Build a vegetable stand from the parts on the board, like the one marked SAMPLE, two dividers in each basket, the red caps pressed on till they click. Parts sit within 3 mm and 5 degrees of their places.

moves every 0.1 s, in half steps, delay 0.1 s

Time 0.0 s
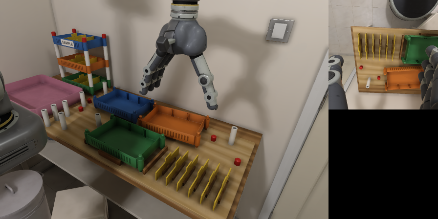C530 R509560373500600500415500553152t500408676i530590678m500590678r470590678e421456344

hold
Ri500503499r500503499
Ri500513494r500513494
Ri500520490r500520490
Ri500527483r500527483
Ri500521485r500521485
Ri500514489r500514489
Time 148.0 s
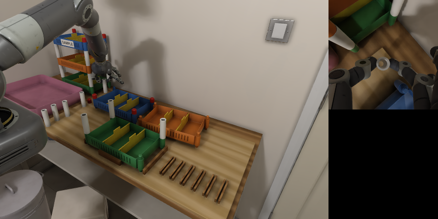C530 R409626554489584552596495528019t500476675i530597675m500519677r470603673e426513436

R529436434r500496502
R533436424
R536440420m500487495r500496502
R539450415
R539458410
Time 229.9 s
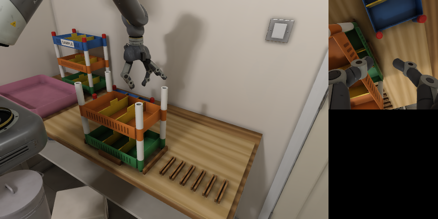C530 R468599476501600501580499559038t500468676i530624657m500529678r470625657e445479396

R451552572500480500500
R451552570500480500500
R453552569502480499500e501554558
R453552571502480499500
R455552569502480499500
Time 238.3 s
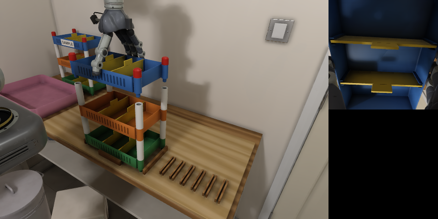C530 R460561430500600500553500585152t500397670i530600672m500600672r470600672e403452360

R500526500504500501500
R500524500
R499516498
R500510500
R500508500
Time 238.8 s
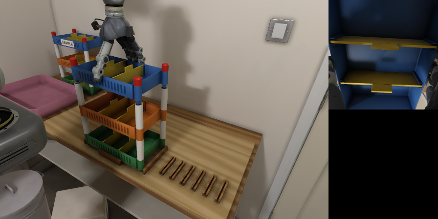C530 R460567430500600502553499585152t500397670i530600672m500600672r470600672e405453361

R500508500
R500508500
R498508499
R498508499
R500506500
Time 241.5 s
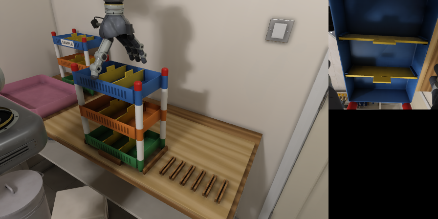C530 R459561430500600502552498585152t500389663i530610665m500609666r470609666e400452359

R500412500
R500414500
R500432500
R502454499
R502476499
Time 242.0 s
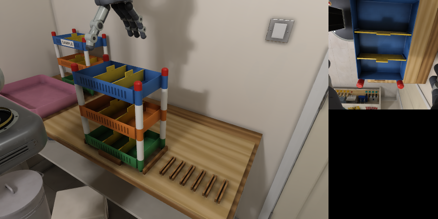C530 R459539430500600502552498585152t500389663i530610665m500609666r470609666e393452358

hold
hold
hold
hold
hold
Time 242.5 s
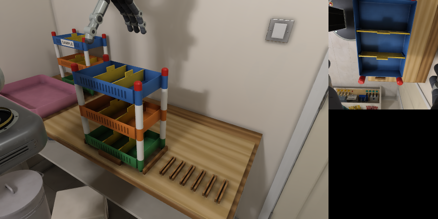C530 R459537430500600502553499585152t500389663i530610665m500609666r470609666e394452358

hold
hold
hold
hold
hold
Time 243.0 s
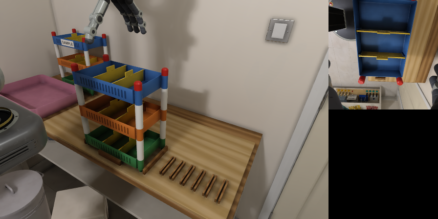C530 R459537430500600502553499585152t500389663i530610665m500609666r470609666e394452358

done
